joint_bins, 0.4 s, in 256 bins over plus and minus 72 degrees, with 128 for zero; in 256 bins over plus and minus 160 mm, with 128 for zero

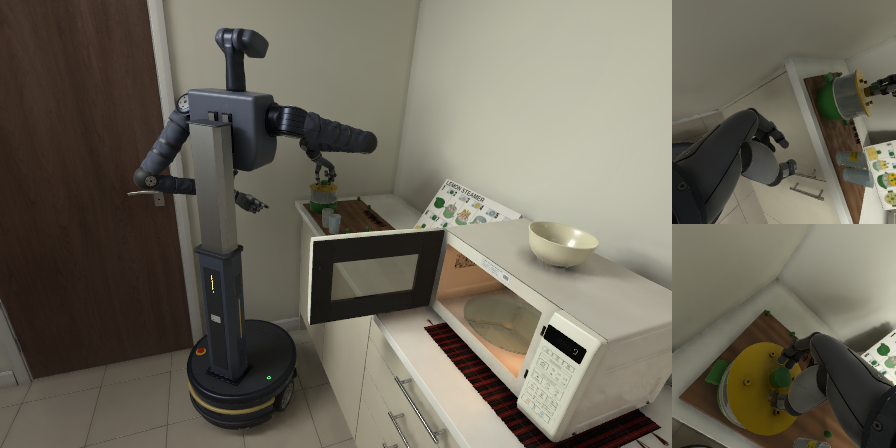R joints 71 45 -96 124 37 -103 123, 455 -205 164, -1 0 -100, 73 -68 0, 41, tips 15 19 124, 24 75 125, 6 74 125, -9 41 63, -22 39 58. L joints -40 18 -19 118 61 -31 39, 240 9 61, -1 -98 -18, -84 -9 53, 10, tips 15 -30 124, 15 -64 125, 6 -44 74, -10 -40 66, -22 -39 59. Torso joints 905. Base. Camera -1109 -837 701, 86 30 -41, 36 -93 6

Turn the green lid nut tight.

138 153 115 136 117 188 65 109 128 128 128 128 128 128 128 128 128 127 128 130 128 128 128 128 128 128 128 129 128 128 25 128 128 128 128 128 128 128 128 128 128 128 128 128 128 128 128 128 128 128
